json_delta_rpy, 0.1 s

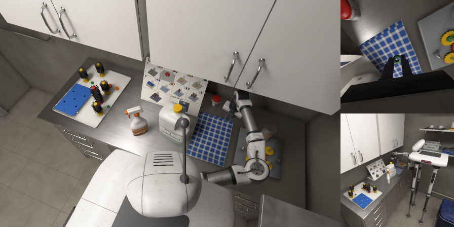R 742 -190 144, 1 2 -100, -25 -97 -2, 20. Base. Camera 67 -39 1124, 51 16 -85, 34 -94 3

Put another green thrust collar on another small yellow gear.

{"arm": {"position": {"x": -8.7, "y": -21.8, "z": -1.4}, "rotation": {"roll": -0.3, "pitch": -0.3, "yaw": 0.8}, "grip": 0.09}}
